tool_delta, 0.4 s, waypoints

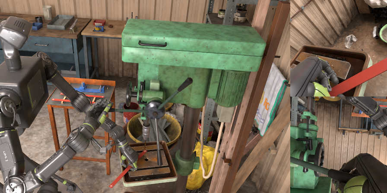R -123 667 968, 56 -60 57, -20 57 80, 0, tips 16 55 119, 21 59 126, 5 40 121, -12 45 119, -27 50 109. L -43 1169 1061, -6 99 -8, -86 -1 51, 12, tips 18 -28 106, 17 -65 107, 7 -43 69, -10 -40 61, -21 -39 55. Base. Camera 1864, 2 54 84, 100 -4 0

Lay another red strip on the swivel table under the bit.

R502498497499500500500t510521486i499476489m500499499r500499499l499500500 L500504500500500500501t500500500i500500500m500500500l500500500 B500500500
